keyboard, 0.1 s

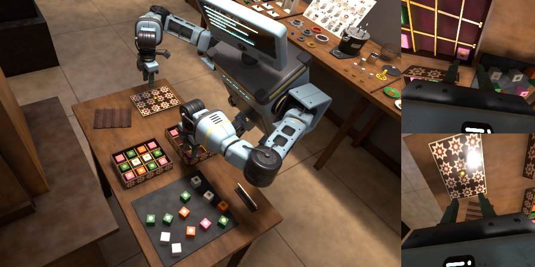R -147 820 1033, 0 100 0, 54 0 -84, 45. L 56 887 702, 5 100 -7, 57 -8 -82, 40. Base. Camera 968, 8 74 67, 99 -11 0

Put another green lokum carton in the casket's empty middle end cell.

L> a1 s20 i1 q2
